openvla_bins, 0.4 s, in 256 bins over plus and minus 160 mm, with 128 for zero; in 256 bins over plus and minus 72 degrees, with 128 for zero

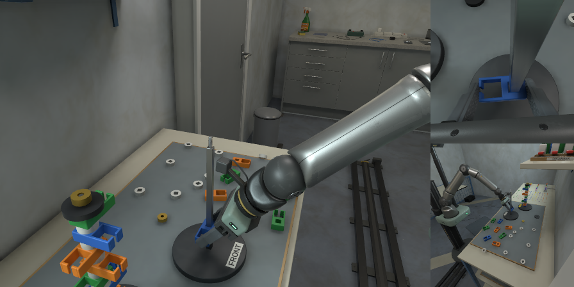R -14 185 664, -62 57 55, 34 -44 83, 61. Base. Camera 566, 2 -89 -46

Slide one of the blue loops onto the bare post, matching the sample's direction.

128 159 144 128 128 128 118 128 128 128
